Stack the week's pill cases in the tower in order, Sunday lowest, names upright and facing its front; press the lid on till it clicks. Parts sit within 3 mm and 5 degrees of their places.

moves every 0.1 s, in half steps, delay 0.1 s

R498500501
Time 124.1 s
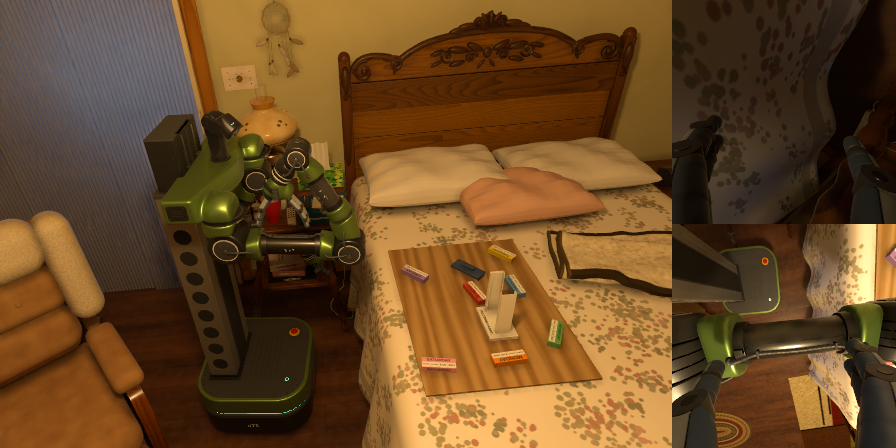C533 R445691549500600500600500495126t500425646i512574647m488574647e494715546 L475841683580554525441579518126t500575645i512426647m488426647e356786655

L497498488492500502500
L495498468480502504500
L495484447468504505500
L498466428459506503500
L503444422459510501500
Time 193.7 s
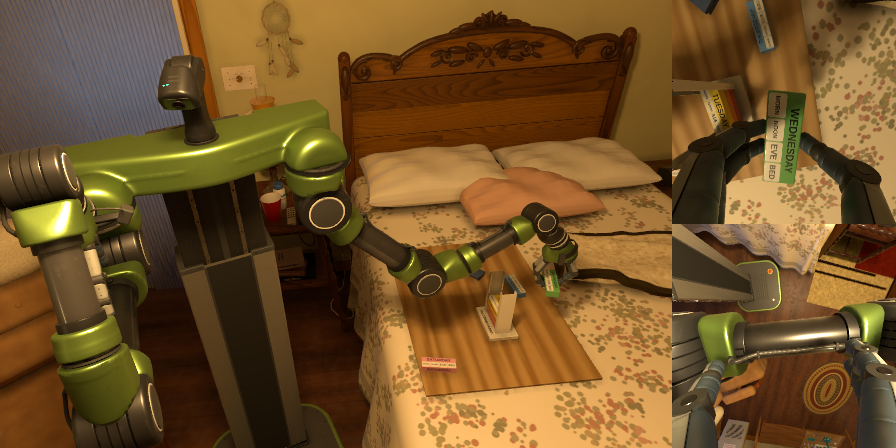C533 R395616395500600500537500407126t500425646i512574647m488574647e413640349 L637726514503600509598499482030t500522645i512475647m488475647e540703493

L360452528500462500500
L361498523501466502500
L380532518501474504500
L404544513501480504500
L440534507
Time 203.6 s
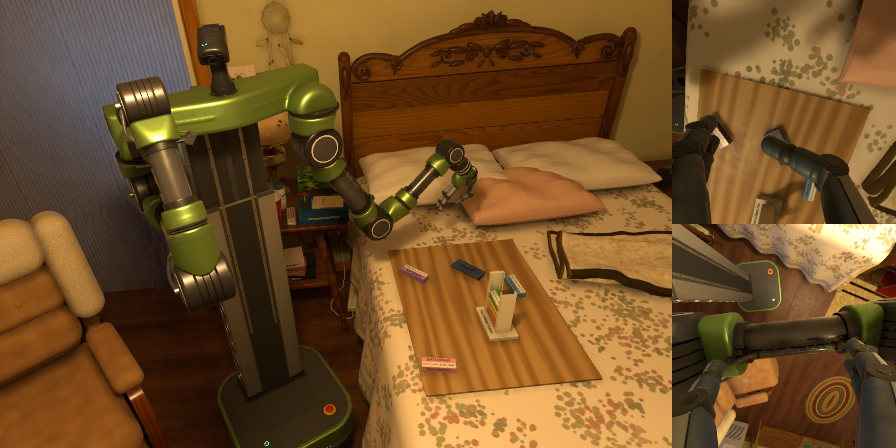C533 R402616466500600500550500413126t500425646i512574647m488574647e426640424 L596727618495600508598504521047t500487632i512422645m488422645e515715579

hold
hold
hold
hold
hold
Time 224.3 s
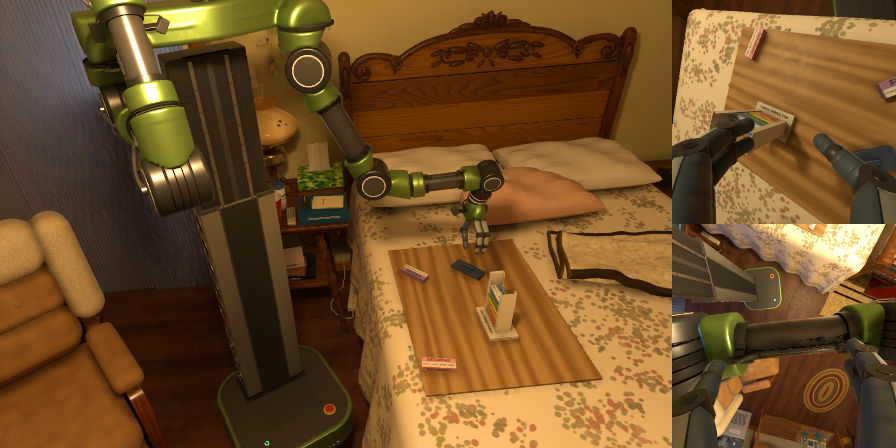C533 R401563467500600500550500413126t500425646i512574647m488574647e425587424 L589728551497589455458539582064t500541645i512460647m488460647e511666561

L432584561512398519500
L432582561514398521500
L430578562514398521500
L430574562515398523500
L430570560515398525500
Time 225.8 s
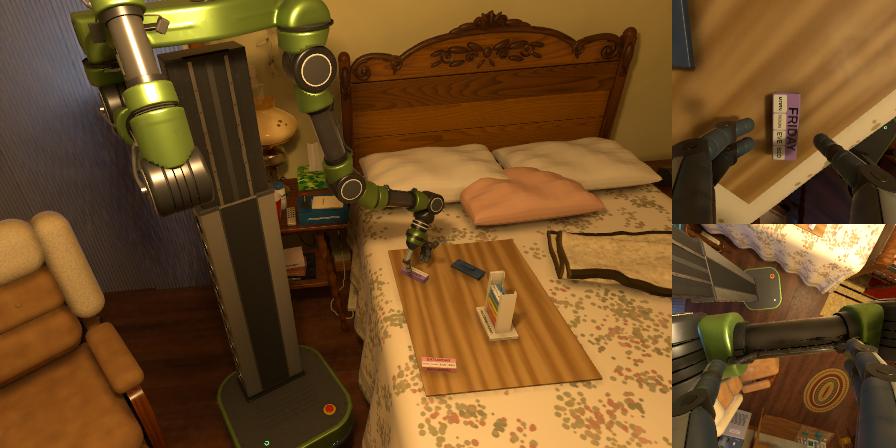C533 R401563466500600500550500413126t500425646i512574647m488574647e425587424 L553767583501600500431500428064t500541645i512460647m488460647e494671568

L497500503500498500500
L498498501
L498498501
hold
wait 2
L498510501t500495500i500505500m500505500
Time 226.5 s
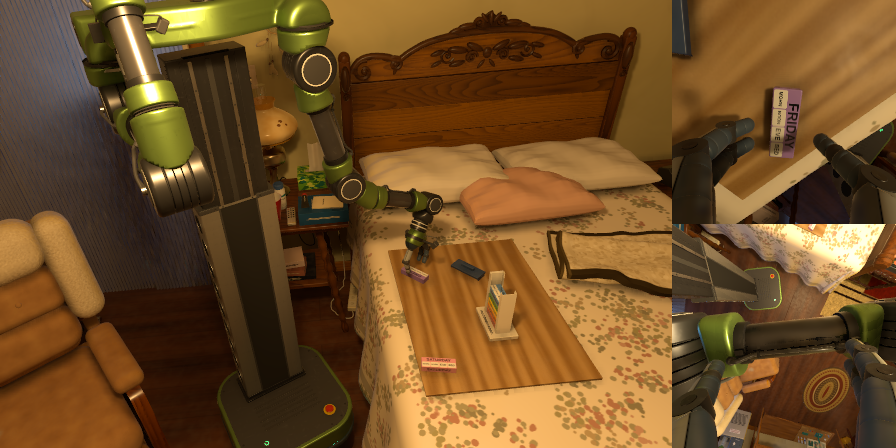C533 R401563466500600500550500413126t500425646i512574647m488574647e425587424 L552767584500600500432500427064t500541645i512460647m488460647e494671568

L498520501
L501532502t500495500i500505500m500505500
L499536502t500495500i500505500m500505500
L498534501t500495500i500505500m500505500
L498528501t500495500i500505500m500505500
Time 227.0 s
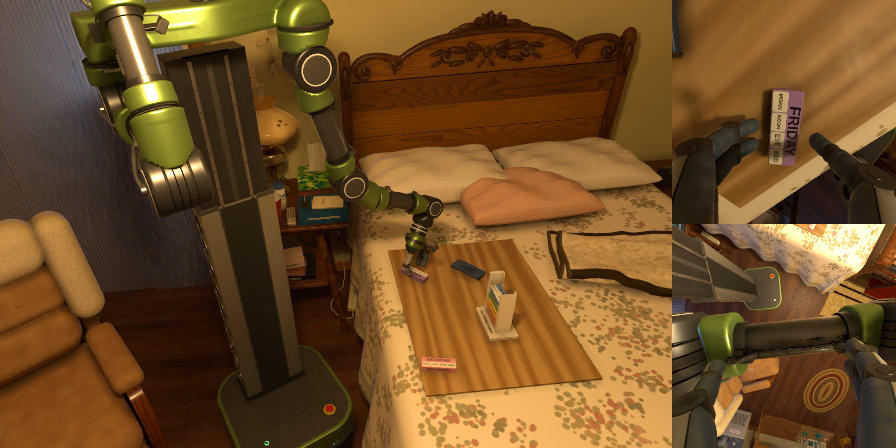C533 R401563466500600500550500413126t500425646i512574647m488574647e425587424 L552772584500600500432500427051t500535646i512466647m488466647e498670569

L498520501t500495500i500505500m500505500
L498512501t500495500i500505500m500505500
L498506501t500495500i500505500m500505500
Lt500495500i500505500m500505500
Lt500495500i500505500m500505500
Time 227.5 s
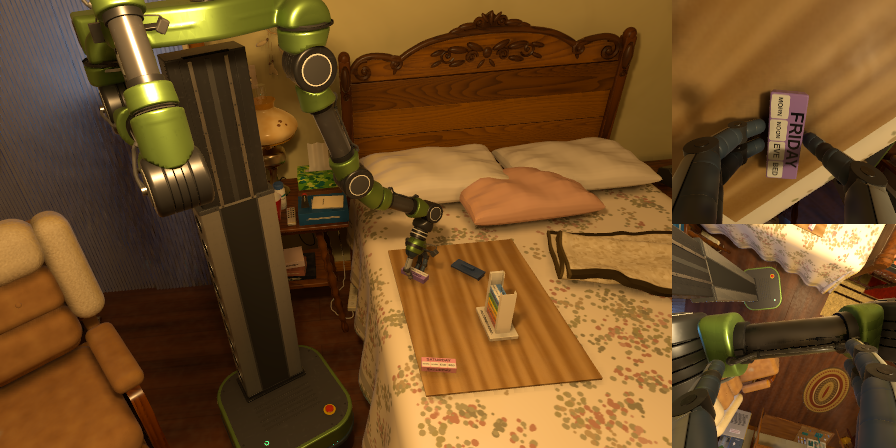C533 R401563466500600500550500413126t500425646i512574647m488574647e425587424 L552776584500600500432500427037t500527646i512473647m488473647e500669570

L498496501t500495500i500505500m500505500
L498478501t500496499i500503499m500503499
L500456500500504500500t500486495i500510497m500510497
L512436492498524494500t500477490i500517494m500517494
L529428483499548488500t500475489i500520493m500520493
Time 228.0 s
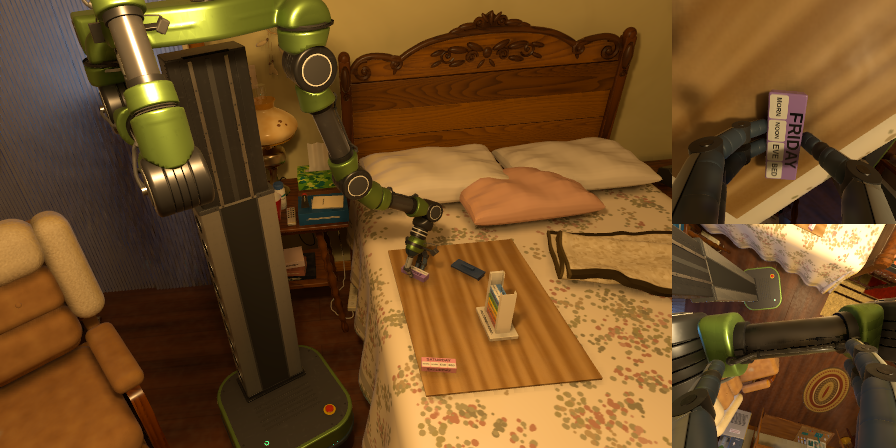C533 R402563467500600500550500413126t500425646i512574647m488574647e425587424 L553772584500600500431500428031t500524645i512476647m488476647e496670569

L542430473497572482500t500476490i500521493m500521493
L552436464498588478500
L557440461497598476500
L561442458497602476500
L561440458498602478500
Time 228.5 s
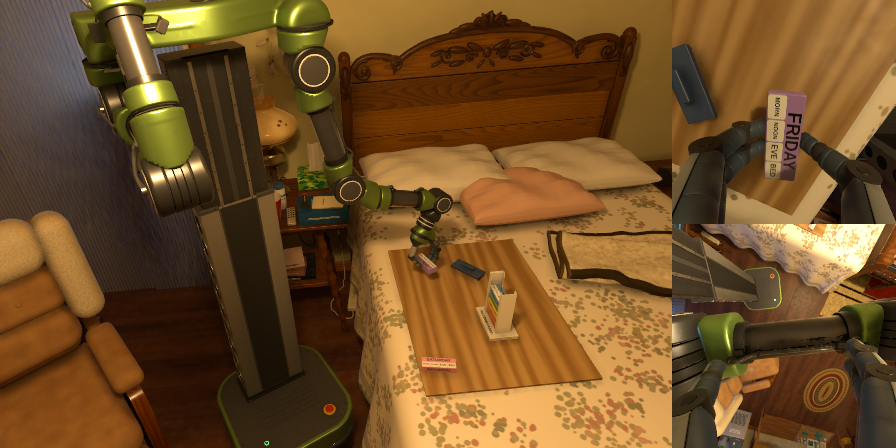C533 R401563466500600500550500413126t500425646i512574647m488574647e425587424 L563759577513599495404511474030t500522644i512476647m488476647e494671565

L560438456498602480500
L560436454500604479500
L560434454500604479500
L558432454501604481500
L557430452503604482500
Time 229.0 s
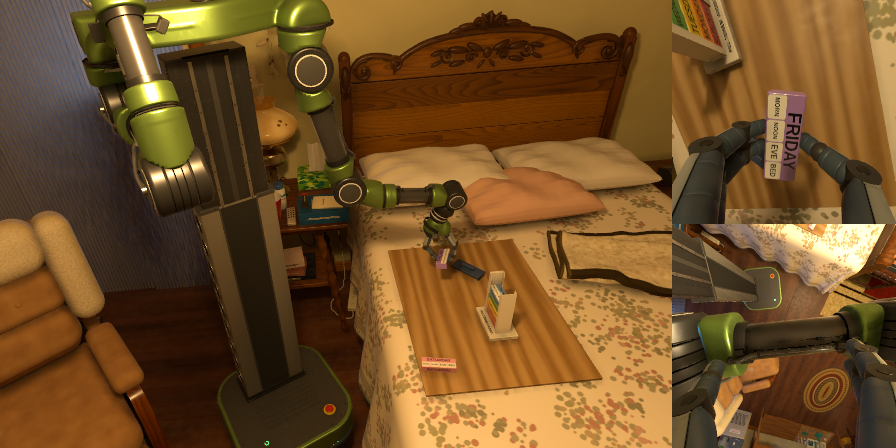C533 R401563466500600500550500413126t500425646i512574647m488574647e425587424 L576746568519596482414525544030t500522644i512476647m488476647e496670562

L555430453505604482500
L555428451506604484500
L553426452508604483500
L555426451508604485500
L552428450510604485500
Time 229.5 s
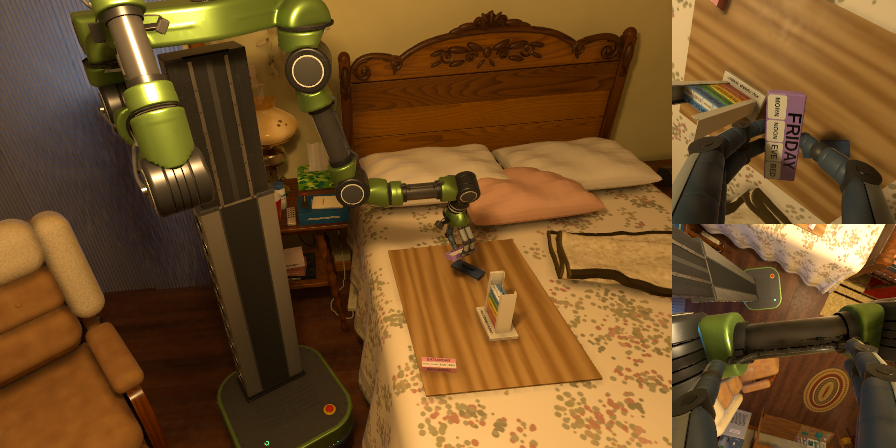C533 R401563466500600500550500413126t500425646i512574647m488574647e425587424 L588732558513595473469530590030t500522644i512476647m488476647e500670559

L552430448512604484500
L550434444515604485500
L547442439516604485500
L543460433517604487500
L541476426519602486500
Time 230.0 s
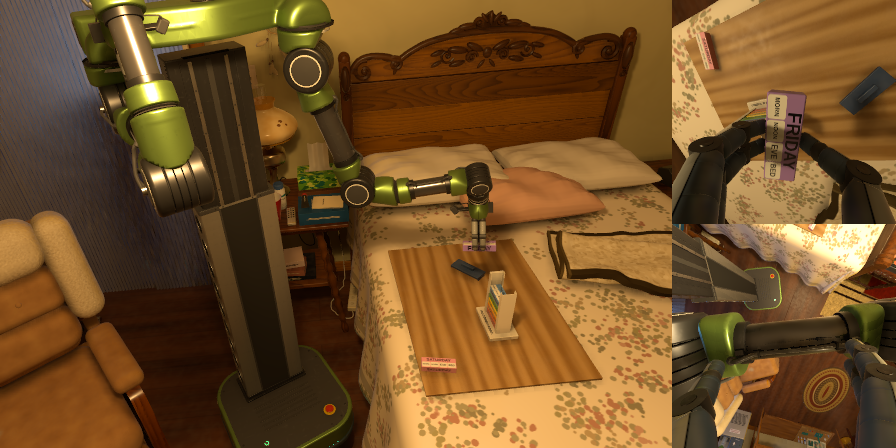C533 R401563466500600500550500413126t500425646i512574647m488574647e425587424 L598719546503597476541521589030t500522644i512476647m488476647e504668555

L537498419519602488500
L533514412522602490500t500478491i500522492m500522492
L526530409522598490500
L521540413520592490500
L515540423518578491500
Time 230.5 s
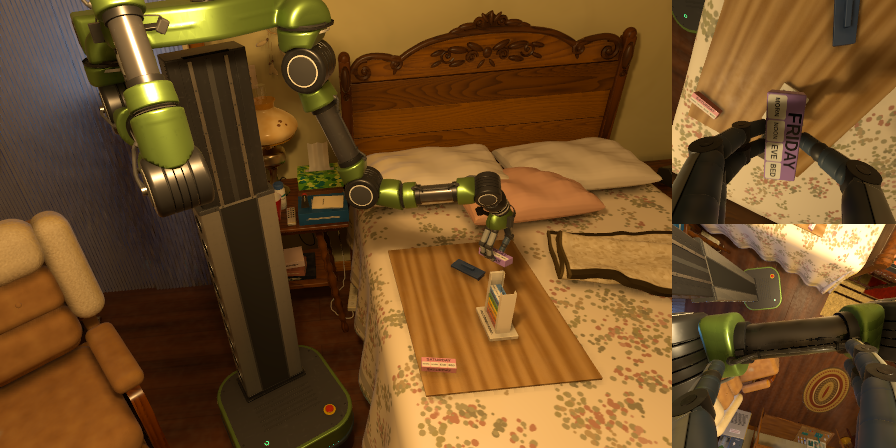C533 R401563466500600500550500413126t500425646i512574647m488574647e425587424 L605720531497599490588507547030t500523644i512476647m488476647e508667551

L513536436514564492500
L505524459509540493500
L500512479
hold
L498498499499502498500
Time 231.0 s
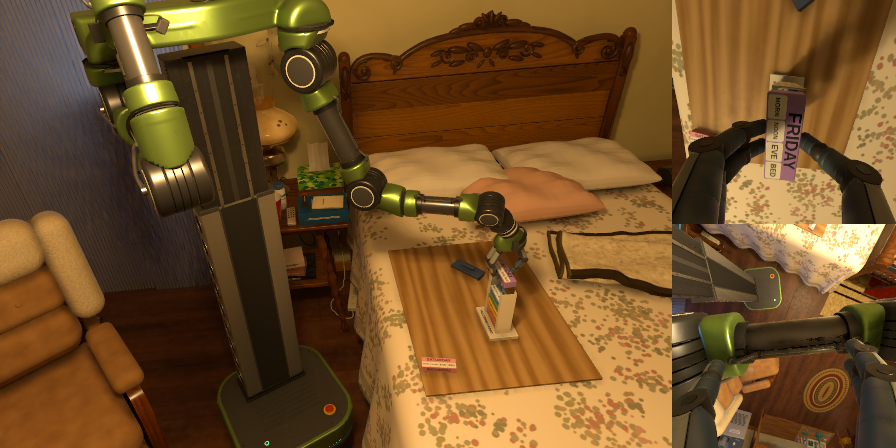C533 R402563466500600500550500413126t500425646i512574647m488574647e425587424 L608727519500600500600500508030t500523644i512476647m488476647e509666547

hold
hold
hold
hold
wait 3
L497506503499500504500
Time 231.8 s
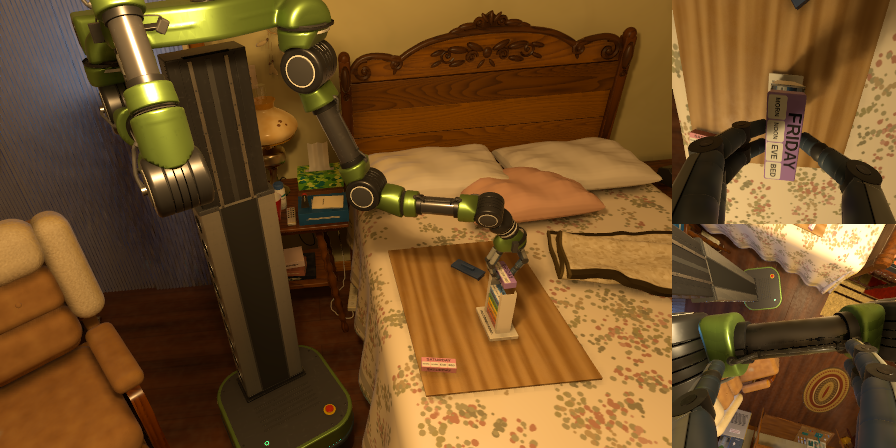C533 R401563466500600500550500413126t500425646i512574647m488574647e425587424 L608727519500600500600500507030t500523644i512476647m488476647e509666547

L497516505498502509500
L499520504
L499520502
L499518502
L497520503
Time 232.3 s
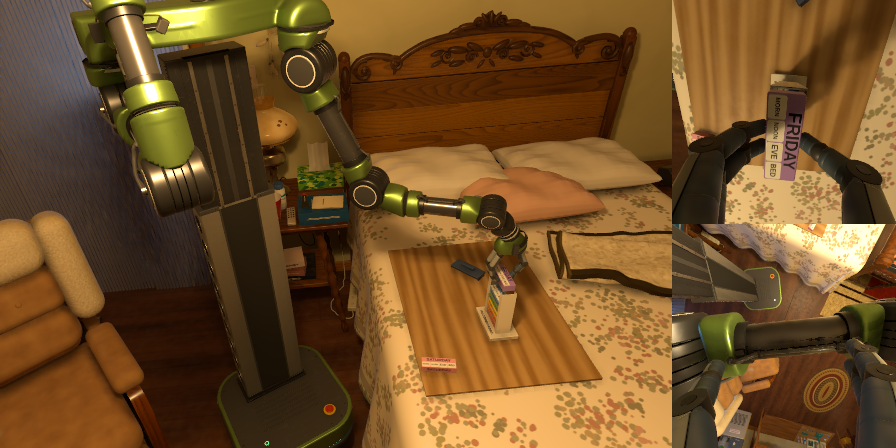C533 R402563466500600500550500413126t500425646i512574647m488574647e425587424 L608731519496600500600504506030t500523644i512476647m488476647e511665547

L499522502
L496526501
L498534501
L496544501
L496548501
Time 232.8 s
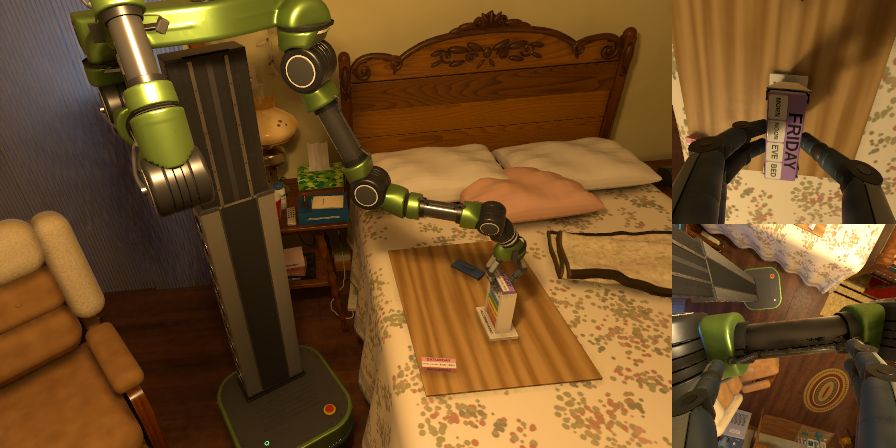C533 R401563466500600500550500413126t500425646i512574647m488574647e425587424 L608736519496600500600504506030t500523644i512476646m488476646e512664547

L496544501
L496534501
L496524501
hold
hold
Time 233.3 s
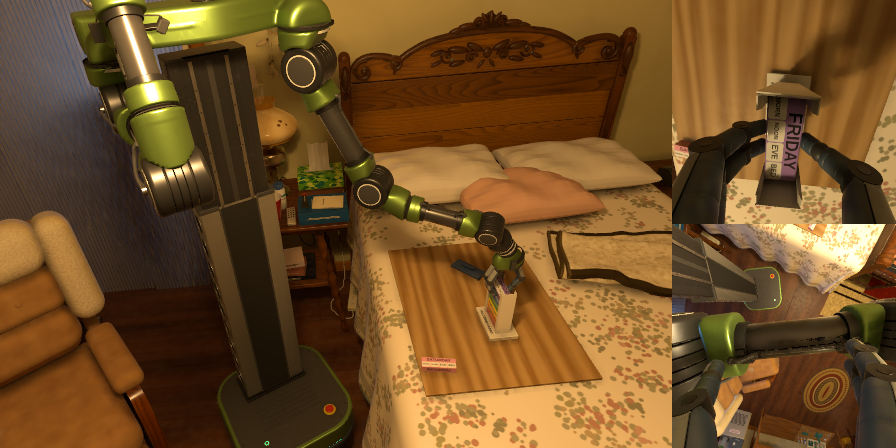C533 R402563466500600500550500413126t500425646i512574647m488574647e425587424 L608744519496600500600504506030t500523644i512476646m488476646e514663546

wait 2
Lt500483495i500516495m500516495
L496496501t500494499i500506499m500506499
L496494501t500501500i500499500m500499500
L496488501t500502500i500498500m500498500
L496470501t500502500i500497500m500497500
L498446501t500503500i500496500m500496500
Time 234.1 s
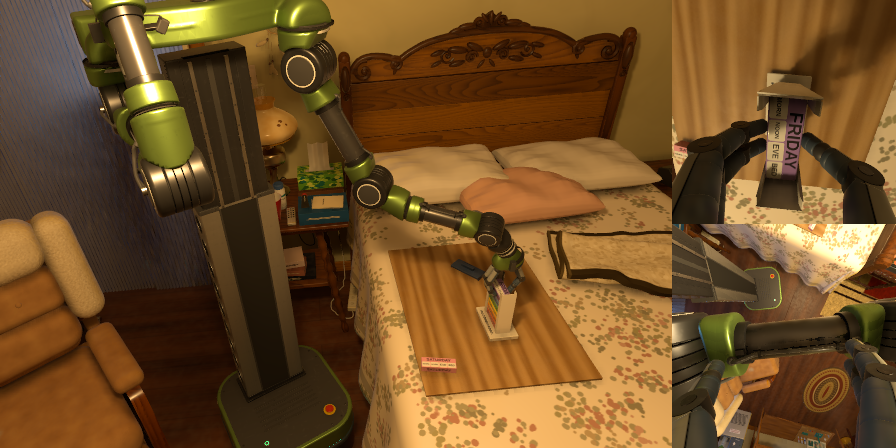C533 R402563466500600500550500413126t500425646i512574647m488574647e425587424 L608743519496600500600504506035t500527645i512474647m488474647e513664546

L498418501t500512500i500488500m500488500
L493398496500496500500t500515500i500487500m500487500
L473388472501478502500t500511500
L449394446503458503500
L416420418504434505500
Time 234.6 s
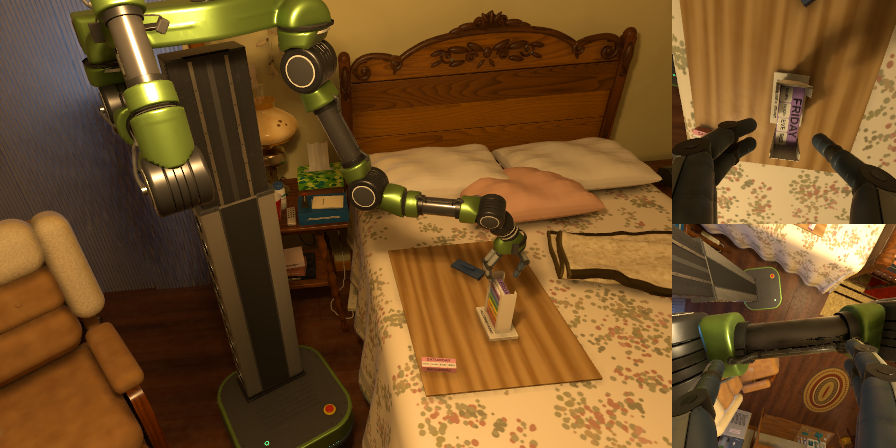C533 R401563467500600500550500413126t500425646i512574647m488574647e425587424 L605724516496600499599504515062t500540645i512461647m488461647e509665546

L390456400504416507500
L372504395504404505500m500499500
L368544396505400505500
L369576405504402501500
L373594412506404498500
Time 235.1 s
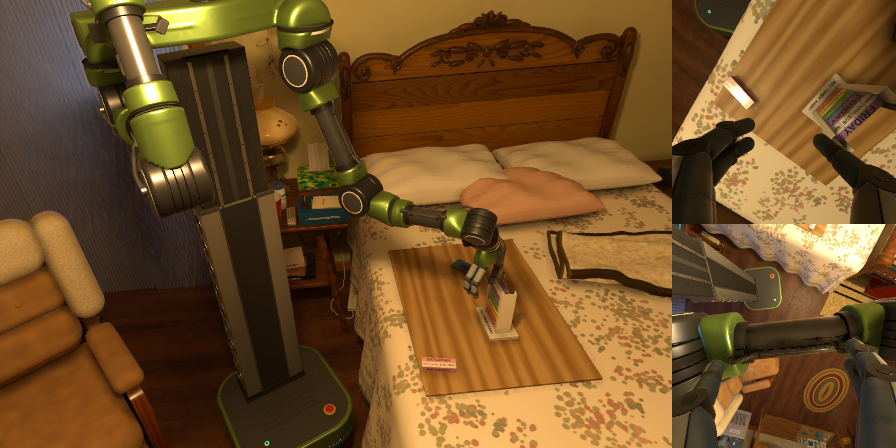C533 R401563466500600500550500413126t500425646i512574647m488574647e426587424 L581725495493600498570506571063t500540645i512460647m488460647e504666537

L377598421505408496500
L382594430507414494500
L396580442506426492500
L413562456506442492500
L442538473505462495500
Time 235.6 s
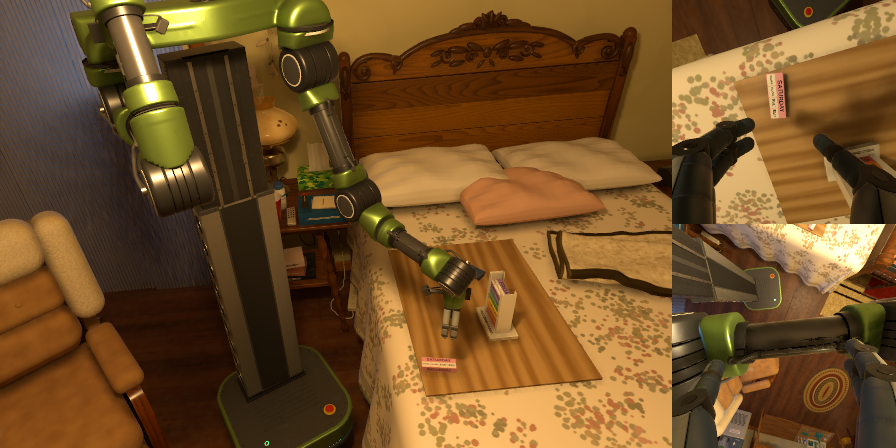C533 R401563466500600500550500413126t500425646i512574647m488574647e426587424 L560742482499600499524501597063t500540645i512460647m488460647e502664530

hold
hold
hold
hold
hold
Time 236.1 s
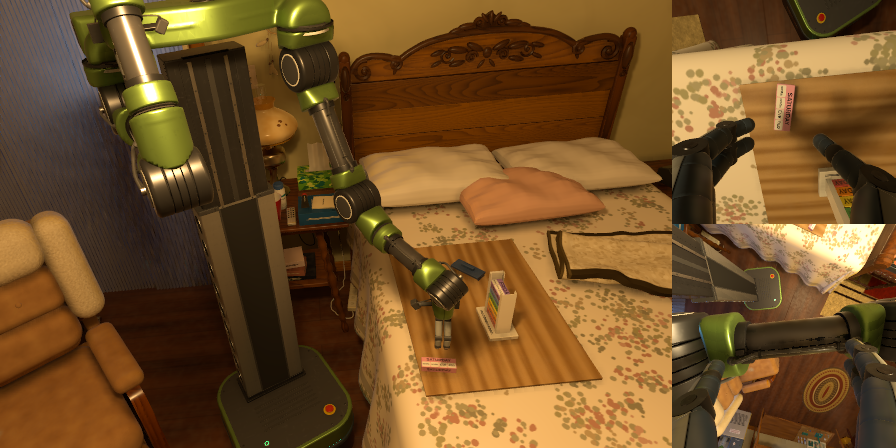C533 R401563466500600500550500413126t500425646i512574647m488574647e425587424 L555746479500600501512499599063t500540645i512460647m488460647e501663526

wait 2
R497508503e500512500 L498506501e503506495
R497522503e500528500 L499522502e503522495
R499542502e500548500 L499542502e505538495
R499558502e501564502 L499558502e507546494
R499564502e501570502 L498564501e506548492
